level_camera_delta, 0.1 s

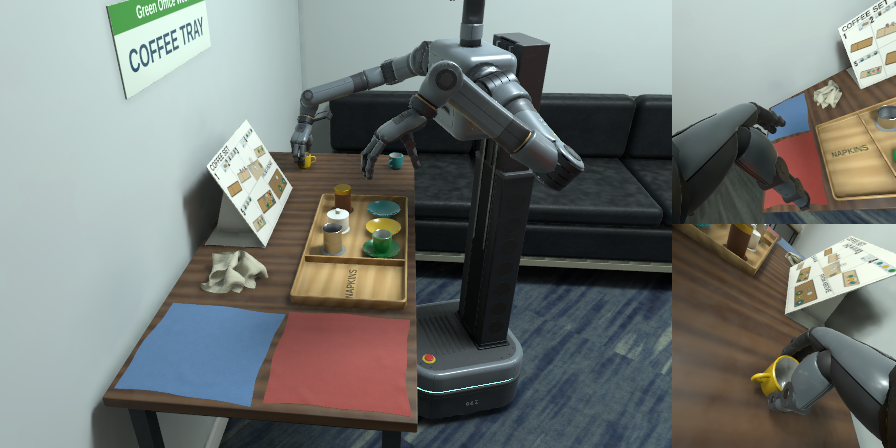R -142 828 2021, 0 100 0, -39 0 -92, 47, tips 17 13 124, 26 77 125, 6 78 125, -13 40 61. L 116 487 1133, 0 100 0, 98 0 20, 96, tips 17 13 122, 29 -106 123, 6 -107 125, -18 -107 121. Base. Camera 868, -1 49 87, 100 2 0

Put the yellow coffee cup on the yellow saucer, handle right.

R500500500500500500485t501514499i500494499m500492498r500501497 L500500500 B500500500
